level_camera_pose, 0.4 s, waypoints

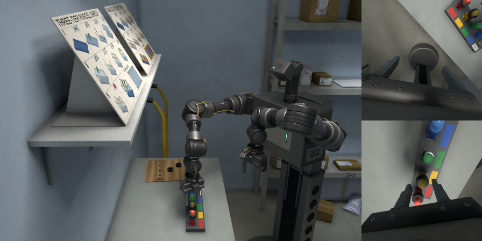R 48 955 1319, 0 100 0, 90 0 43, 51. L 316 774 1249, 0 100 0, -50 0 87, 110. Base. Camera 1060, 0 37 93, 100 1 0
R512739580500600500590500543051 L579694562500600500450500587110 B500500500

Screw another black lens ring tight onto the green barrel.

R508731594500600500579500562051
